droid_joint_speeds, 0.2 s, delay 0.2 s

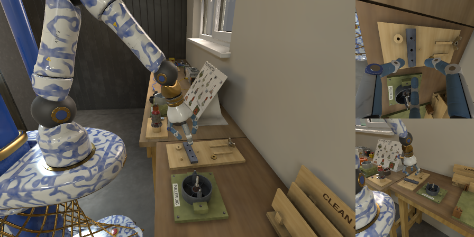R joints -45 15 -42 129 32 25 -1, 468 60 110, 30 8 -95, 90 -36 25, 50, tips 0 -33 146, 28 16 146, -28 17 147. Torso joints 534. Base. Camera 400 -502 479, 5 89 -46, 100 -5 0

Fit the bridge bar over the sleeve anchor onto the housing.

[0.54, 0.12, 0.70, 0.11, 0.29, -0.43, -1.04, 0.65, 0.000, 0.000, 0.000, 0.000, 0.000, 0.000, 0.000, 0.000, 0.000, 0.000, 0.000, 0.000, 0.00]
